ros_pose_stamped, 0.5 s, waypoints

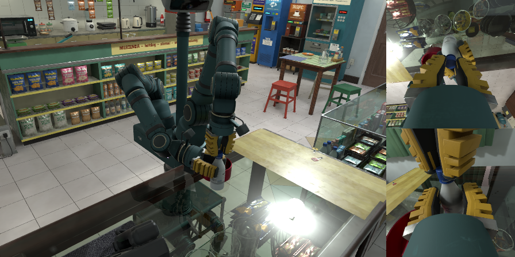R 305 526 93, -36 93 -9, 93 36 0, 40. L 305 525 150, 1 0 -100, 95 -31 1, 15. Camera 862 1005 575, -61 -66 -44, -74 67 4
right_pose: {position: {x: 0.3051, y: 0.5260, z: 0.0929}, orientation: {x: -0.417, y: -0.608, z: -0.384, w: 0.556}}
right_gripper: {position: 0.0400}
left_pose: {position: {x: 0.3052, y: 0.5253, z: 0.1501}, orientation: {x: 0.809, y: 0.587, z: 0.002, w: 0.003}}
left_gripper: {position: 0.0150}

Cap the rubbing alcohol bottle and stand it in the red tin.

right_pose: {position: {x: 0.3046, y: 0.5253, z: 0.0933}, orientation: {x: -0.413, y: -0.611, z: -0.380, w: 0.559}}
right_gripper: {position: 0.0303}
left_pose: {position: {x: 0.3052, y: 0.5252, z: 0.1501}, orientation: {x: 0.814, y: 0.581, z: 0.002, w: 0.003}}
left_gripper: {position: 0.0431}
